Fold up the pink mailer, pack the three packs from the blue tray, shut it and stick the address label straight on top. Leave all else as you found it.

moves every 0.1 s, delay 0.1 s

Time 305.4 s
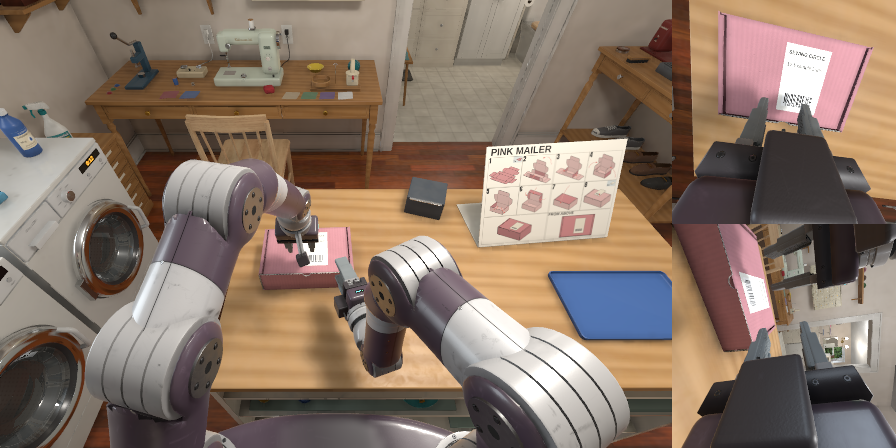C547 R503661363469515594499401515044e523584304 L471665382499596528600500504044e463562316 E500547

L456491488
L456491488
L456490487
L455490487
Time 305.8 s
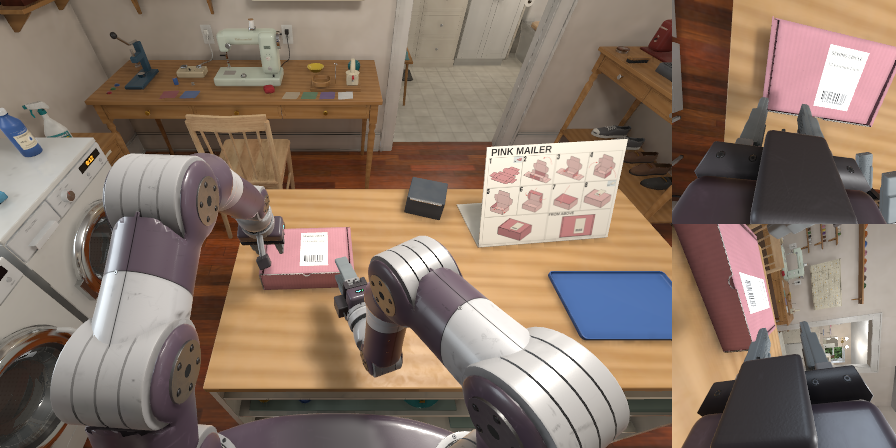C547 R503661363469515594499401515044e523584304 L453662377499596528600500504044e453557311 E500547

L455490487
L459491488
L474494492
hold
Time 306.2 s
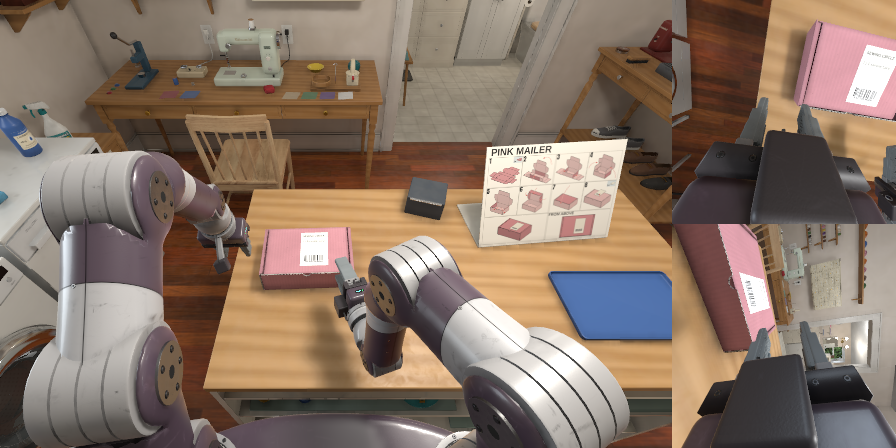C547 R503661363469515594499401515044e523584304 L437659372500596528600499504044e446554307 E500547

hold
hold
R519486499500500500526
R537472498
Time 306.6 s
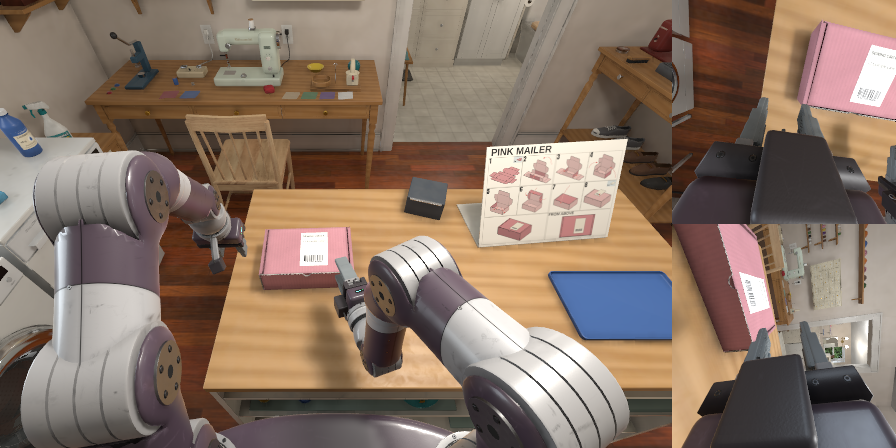C547 R506659363469515594499401515065e526582304 L437659372499596528600500504044e446554307 E500547

R546467498501500500500
R543470498
R527481498
hold
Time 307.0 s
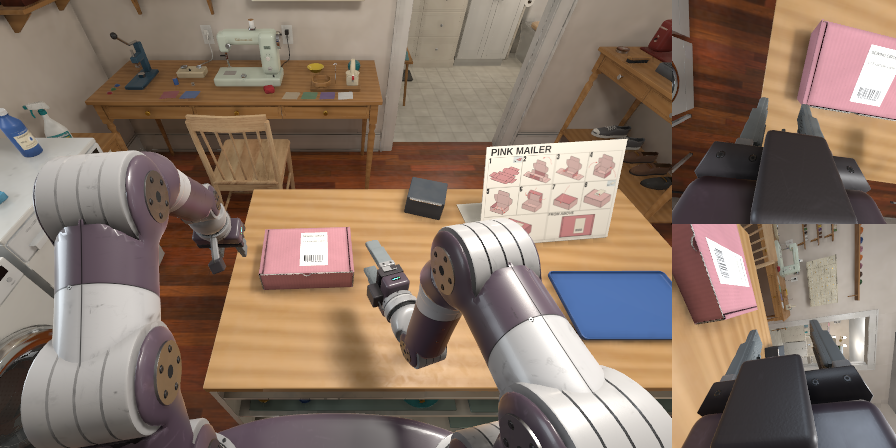C547 R520648363469515594499401515070e538572302 L436658372499596528600500504044e445554307 E500547

hold
hold
hold
hold
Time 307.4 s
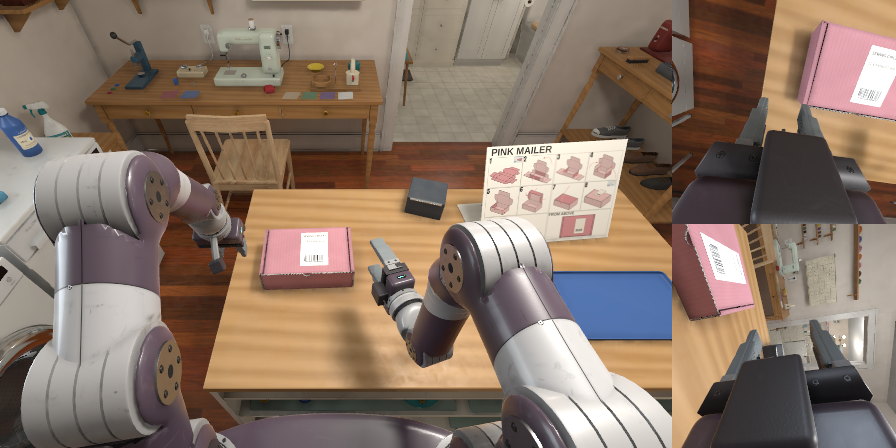C547 R521647363469514594499401515070e541570301 L437659372499596528600500504044e445554307 E500547

hold
hold
hold
hold
